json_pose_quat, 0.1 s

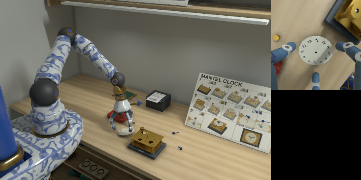R 369 -177 40, -9 -22 -97, -99 -6 11, 94, tips 0 -55 147, 48 27 147, -47 27 146. Base. Camera -446 -791 766, 74 50 -45, 56 -83 0
{"arm": {"position": [0.369, -0.177, 0.040], "rotation": [0.111, 0.727, -0.676, 0.041], "gripper": 0.094, "thumb": [0.000, -0.055, 0.147], "index": [0.048, 0.027, 0.147], "middle": [-0.047, 0.027, 0.146]}, "base": [0.000, 0.000, 0.000]}

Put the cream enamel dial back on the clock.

{"arm": {"position": [0.368, -0.180, 0.028], "rotation": [0.110, 0.727, -0.676, 0.041], "thumb": [0.000, -0.055, 0.146], "index": [0.048, 0.028, 0.147], "middle": [-0.048, 0.027, 0.147]}}
